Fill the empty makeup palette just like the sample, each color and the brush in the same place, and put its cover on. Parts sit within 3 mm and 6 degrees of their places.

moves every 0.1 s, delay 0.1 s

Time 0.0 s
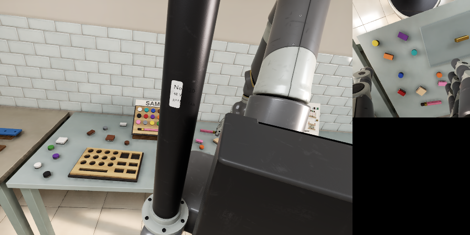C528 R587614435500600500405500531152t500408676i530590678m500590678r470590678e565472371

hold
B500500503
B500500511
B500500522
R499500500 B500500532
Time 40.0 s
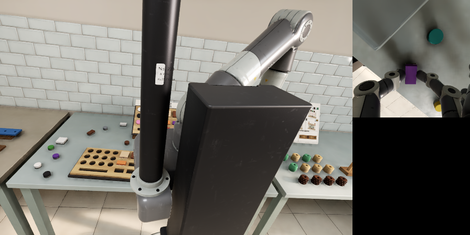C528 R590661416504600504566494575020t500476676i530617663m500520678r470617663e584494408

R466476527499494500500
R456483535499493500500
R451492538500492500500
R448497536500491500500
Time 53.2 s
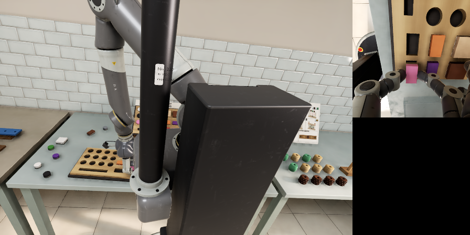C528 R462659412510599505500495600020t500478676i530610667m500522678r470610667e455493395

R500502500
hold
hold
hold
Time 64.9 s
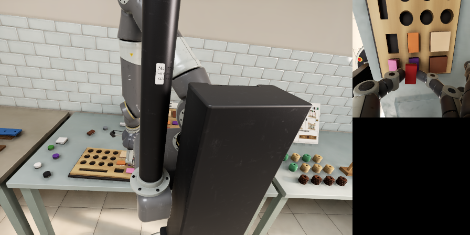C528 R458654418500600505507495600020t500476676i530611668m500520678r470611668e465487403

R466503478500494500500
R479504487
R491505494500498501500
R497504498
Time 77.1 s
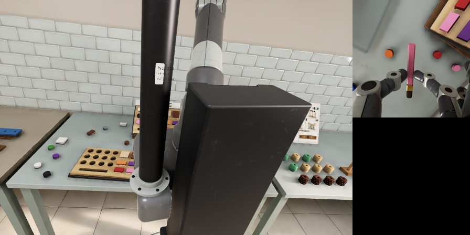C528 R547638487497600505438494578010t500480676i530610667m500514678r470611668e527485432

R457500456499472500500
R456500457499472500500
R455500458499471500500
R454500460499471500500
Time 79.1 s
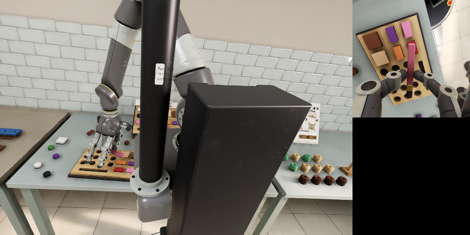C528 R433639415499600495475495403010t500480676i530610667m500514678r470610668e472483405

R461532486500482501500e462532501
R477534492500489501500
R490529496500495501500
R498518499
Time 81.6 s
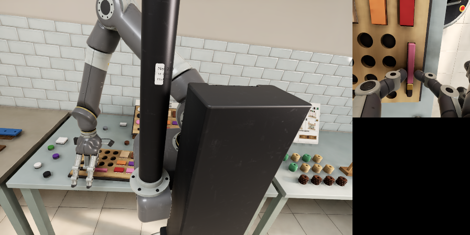C528 R419660409500600495500495400016t500478676i530610667m500517678r470610668e456499407

Rt500496500
hold
hold
hold
R501492503500501500500t500494500i500504497m500506499r500504497
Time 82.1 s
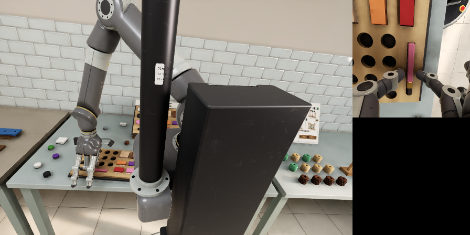C528 R419660409500600495500495400022t500474675i530610667m500520679r470610668e456499407

R504485509500505500500t500489500i500509494m500510499r500509494
R510485525500515500500t500494500i500509494m500509500r500511492
R517490541500524500500t500498500i500508494r500508493
R520495549500529500500t500501500i500506495r500505496
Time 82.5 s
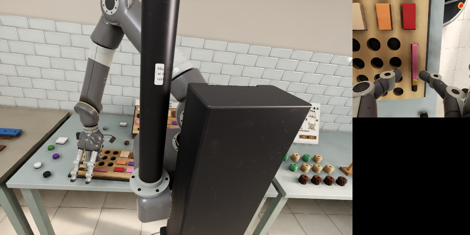C528 R422655416499600495484495401038t500467676i530619662m500528678r470621661e462495411

R522497552500532500500r500504496
R522499552500532500500t500501500
R521500552500531500500
R522501552500531500500i500501499r500503497e513505517
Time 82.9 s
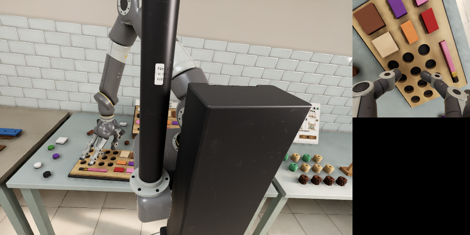C528 R431654439497600496440495420038t500467676i530624658m500529678r470621660e470496421

R522500552500531500500
R521502550500530500500
R519505547500529500500r500503497
R515509537501522500500
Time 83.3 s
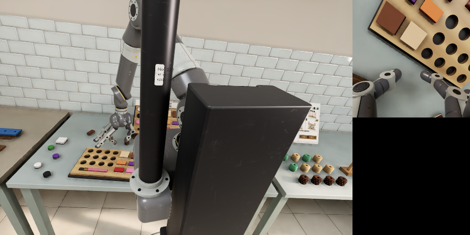C528 R441655461495600497410495456038t500468676i530624657m500529678r470620661e476500429

R510512525501515500500
R506511512501508500500r500503497
R502507504
R500503500r500503497
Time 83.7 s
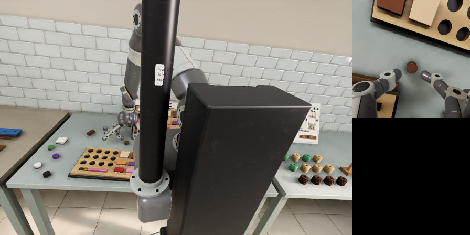C528 R445659471495600499403495475038t500468676i530624657m500529678r470618663e476504432

Rr500503497
Rr500503497
hold
Rr500505496
R498504498r500506495
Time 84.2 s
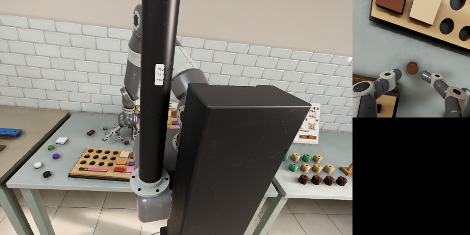C528 R445660471495600499403495475038t500468676i530624657m500529678r470615665e475504432

R497508497
R498510497r500505496
R500510499t500504500m500496500r500507494
R500507500m500495500
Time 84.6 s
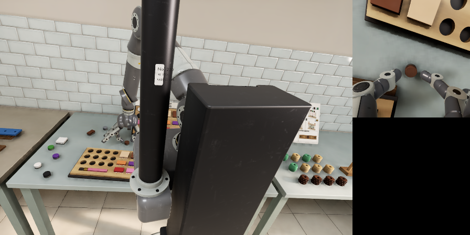C528 R444663470495600499403495475038t500468676i530624657m500529678r470620662e474507433

R500504500t500504500m500495500
R500502500t500504500m500495500
R500502500t500504500m500495500
Rt500504500m500495500
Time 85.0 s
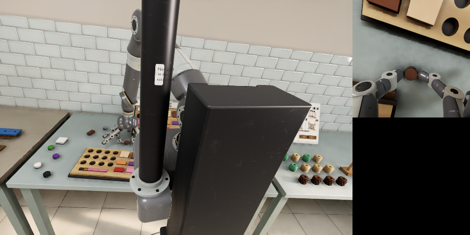C528 R444665470495600499403495475027t500473676i530624657m500523678r470625657e474508434

Rt500501501m500499500
Rt500502499i500498502m500495498r500498501
Ri500494505r500496504
R500499500t500504499i500493506m500494498r500495505
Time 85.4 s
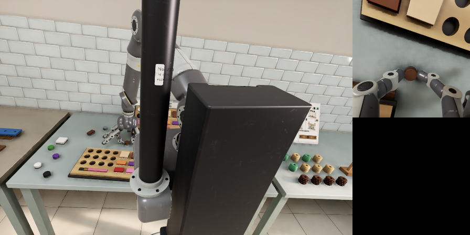C528 R444665470495600499403495475024t500474676i530622659m500521678r470623659e474508434

R500492499499499500500i500492506r500492506
R499484495499497500500i500493505m500495499r500495504
R495481481500489500500t500503499i500494505
R489482464500481500500
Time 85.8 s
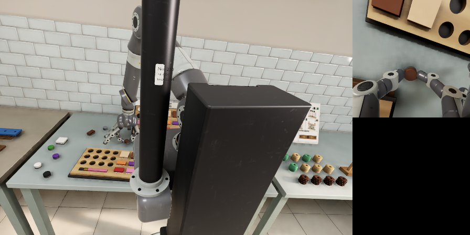C528 R443660466495600498406495467024t500474676i530614666m500521678r470613667e475503431

R486489455500476500500
R486495455500475500500i500499500
R489499462500479499500i500501499
R492499473500485500500i500500499
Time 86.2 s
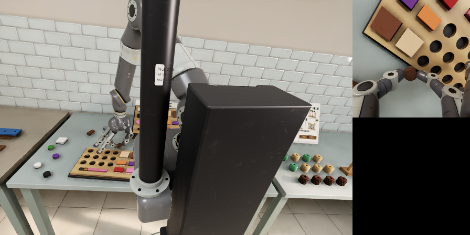C528 R437656448496600497423495437024t500474676i530612667m500521678r470613667e472498424

R495500483499491500500i500499501
R498500492499496500500
R499500497500498500500
hold
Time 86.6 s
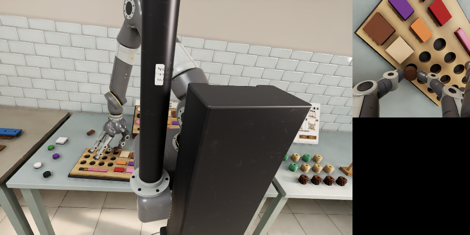C528 R435656443496600496429495430024t500474676i530611668m500521678r470613667e471497422

R500500500
Ri500501499
hold
R499503500
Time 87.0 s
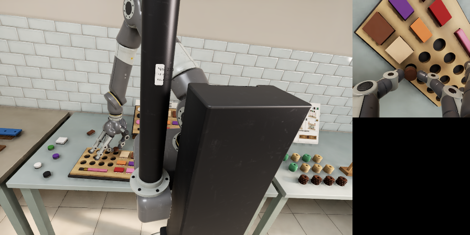C528 R435656443496600496429495430024t500474676i530611667m500521678r470613667e471497422

R498507500i500499500
R499508501
R500507501
R501505500
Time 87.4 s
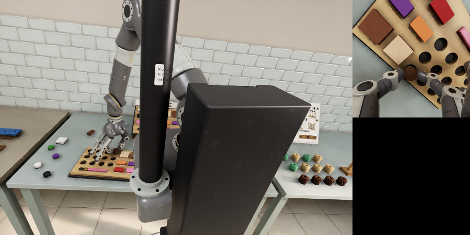C528 R435660443496600496429495430024t500474676i530610668m500521678r470613667e469500423

hold
hold
R500501499
R500501498
hold
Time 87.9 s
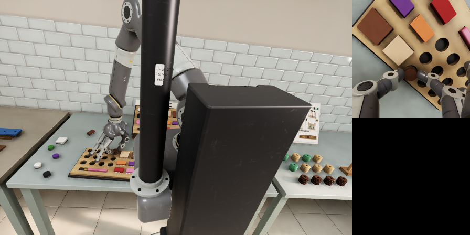C528 R435660443496600497429495430024t500474676i530610668m500521678r470613667e469500423

hold
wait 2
Rm500496499r500503498
Rt500501500m500499500r500501499
Rt500499500m500501500r500501500
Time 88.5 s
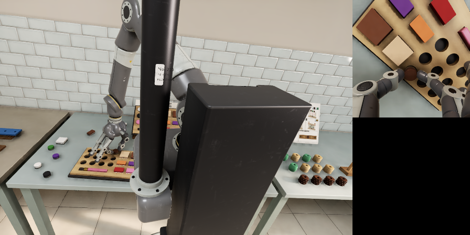C528 R435660443496600497429495430024t500474676i530610668m500522679r470614666e469500423

Rt500497500m500502500r500499501
Rt500496500m500503500
Rt500495500m500504499
Rt500495500
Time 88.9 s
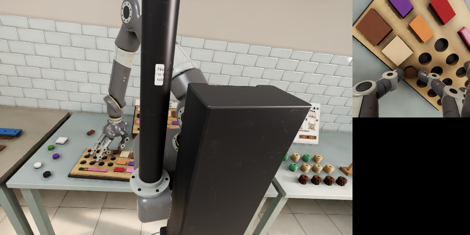C528 R435660443496600497429495430029t500472675i530610668m500525678r470613667e469500423

Rt500495501m500502500
Rt500495501
Rt500495501
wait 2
R504493500500501500500t500494501i500507495m500503500r500506496e502494496
R510486501500503500500t500494501i500510493r500508493e508487495
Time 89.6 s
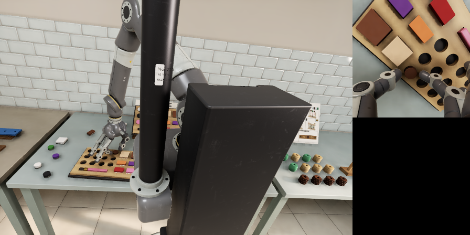C528 R435660442497600497429495430036t500468675i530610667m500527678r470613667e469499422

R528484503500507500500t500500501i500510493r500507494e519483500
R549488506499512500500t500503500i500508494r500505496e529482506
R560493508500515500500t500504500i500505496r500509492e534485512
R563497508500516500500r500508493e536489515
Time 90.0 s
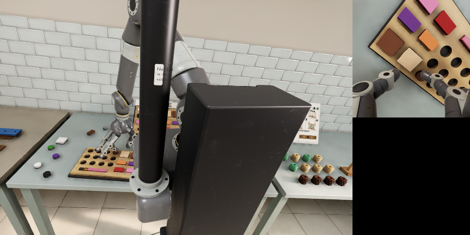C528 R451654444496600497420495440041t500466676i530622659m500530678r470619662e480491424

R563500507500517500500r500505496e537492515
R564500508500517500500i500501499e540494515
R565500508500517500500
R564500508500516500500
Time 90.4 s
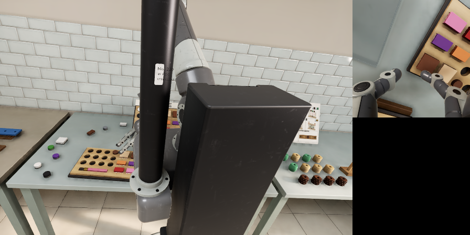C528 R479654447495600498407495463039t500468676i530624657m500530678r470624657e499488431

R563500507499516499500
R564500507499517499500
R564500508500517500500
R565500507500516500500
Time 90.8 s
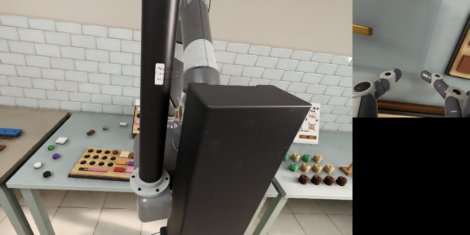C528 R507654451495600499401495487039t500468676i530625657m500530678r470625657e521488435

R565500507500516499500
R563500507500517499500
R563500507500516500500
R564500508500516500500
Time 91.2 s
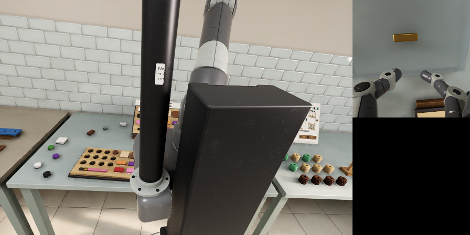C528 R535654453495600500401495512039t500468676i530625657m500530678r470625657e543488432

R565500508500517499500e537504491
R563500508500517499500e533505491
R563500508500517500500e532506490
R564500508500516500500e531508490
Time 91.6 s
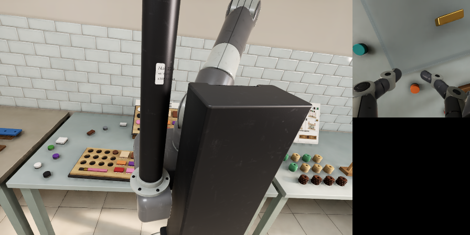C528 R563654457495600502407495537039t500468676i530625657m500530678r470625657e560491428

R564500507500516499500
R563500507500516499500
R561502508501516499500
R558505507501515499500
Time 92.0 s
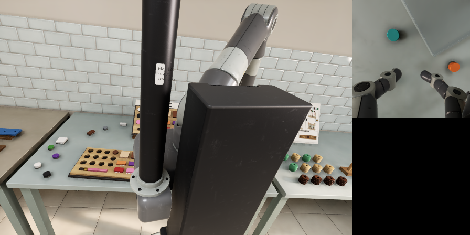C528 R591654460496600503419495559039t500468676i530625657m500530678r470625657e572496424

R545509505500512500500
R529512504500508500500
R514510502
R504507500
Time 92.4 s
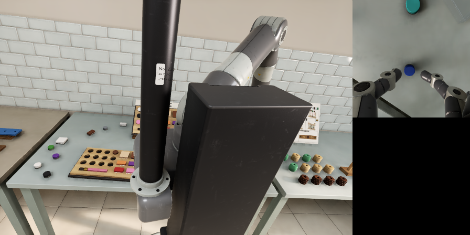C528 R609658462496600503430495571039t500468676i530625657m500530678r470625657e580503424

R500503500
hold
hold
R500500500
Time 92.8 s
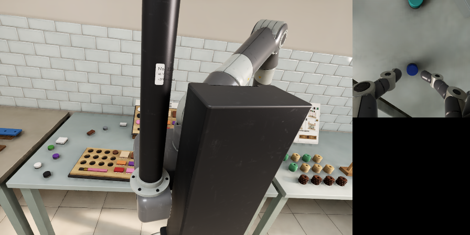C528 R609659462496600503430495571039t500468676i530625657m500530678r470625657e580503424

R500501500
R499504502
R498508503
R498511503
